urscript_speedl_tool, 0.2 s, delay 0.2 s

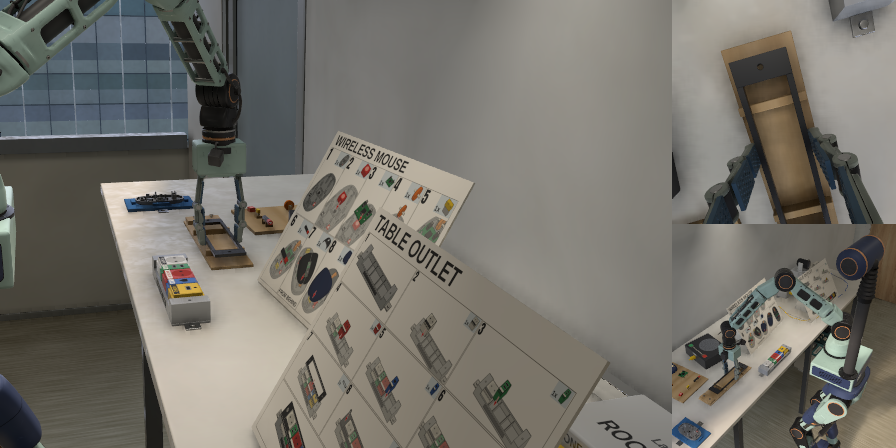R -215 466 1547, 0 100 -1, -95 0 -33, 59. Base. Camera 502, 1 27 96, 100 -3 0

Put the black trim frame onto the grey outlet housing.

speedl(in_tool([0.044, 0.020, -0.168, 0.00, 0.00, 0.00]), a=5)
rq_move(165)
set_base([0.000, 0.000, 0.00])
